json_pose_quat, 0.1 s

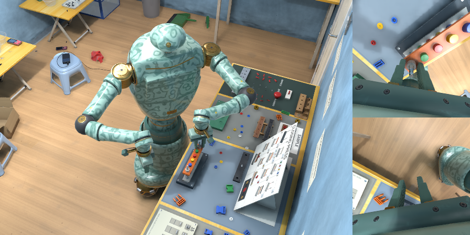R 492 -267 118, 0 0 -100, -100 -1 0, 27. L 457 31 106, 0 0 -100, -10 -99 0, 27. Base. Camera 1426 -498 1479, -63 26 -73, 38 93 1
{"right": {"position": [0.492, -0.267, 0.118], "rotation": [0.000, 0.710, -0.704, 0.003], "gripper": 0.027}, "left": {"position": [0.457, 0.031, 0.106], "rotation": [0.001, -0.999, 0.051, 0.001], "gripper": 0.027}, "base": [0.000, 0.000, 0.000]}

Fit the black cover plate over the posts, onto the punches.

{"left": {"position": [0.457, 0.031, 0.115], "rotation": [0.001, -0.999, 0.051, 0.000], "gripper": 0.034}}
